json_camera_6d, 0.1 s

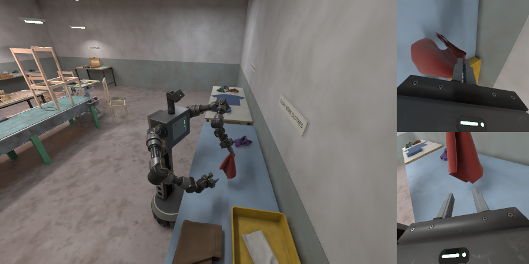R 130 363 1312, 59 -6 81, 77 35 -53, 43. L 285 174 1388, 53 84 14, 68 -32 -65, 4. Base. Camera 1180, 2 -86 -50
{"right": {"position": [0.130, 0.363, 1.312], "rotation": [0.247, -0.937, -0.248, 0.771, 0.345, -0.535], "gripper": 0.043}, "left": {"position": [0.285, 0.174, 1.388], "rotation": [0.501, -0.445, 0.742, 0.685, -0.320, -0.655], "gripper": 0.004}, "base": [0.000, 0.000, 0.000]}

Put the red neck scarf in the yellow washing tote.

{"right": {"position": [0.140, 0.353, 1.326], "rotation": [0.281, -0.890, -0.358, 0.802, 0.423, -0.422], "gripper": 0.046}, "left": {"position": [0.285, 0.175, 1.388], "rotation": [0.502, -0.444, 0.742, 0.684, -0.321, -0.655], "gripper": 0.000}, "base": [0.000, 0.000, 0.000]}
